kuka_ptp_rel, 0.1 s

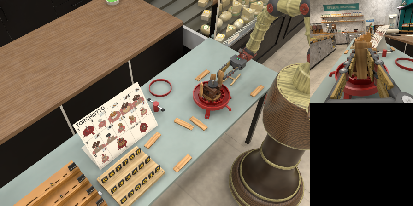R joints 43 38 69 61 69 94 10, 475 -57 167, 36 93 -1, 93 -36 0, 31. Torso joints 418. Base. Camera 249 1228 1415, 31 -57 -76, -91 -42 -5

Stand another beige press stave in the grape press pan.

PTP_REL {A1 0.05, A2 0.00, A3 0.00, A4 0.00, A5 -0.04, A6 0.03, A7 -0.01}
GRIP(21.1)
